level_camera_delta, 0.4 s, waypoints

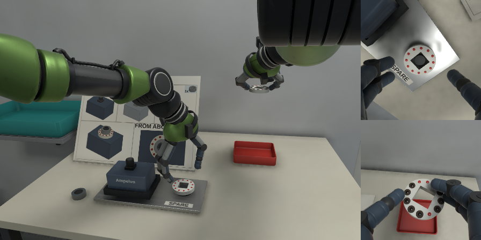R 221 174 752, 17 60 78, 99 -12 -12, 43, tips 0 -31 145, 12 22 145, -12 38 147. L -9 343 575, 0 100 0, 85 0 52, 72, tips 0 45 145, 12 -44 147, -12 -44 147. Base. Camera 419, -2 34 94, 100 5 0

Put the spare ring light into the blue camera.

R500500500500500500485t500511498i500499500m500482498 L500541501500500500501t500500500i500500500m500500500
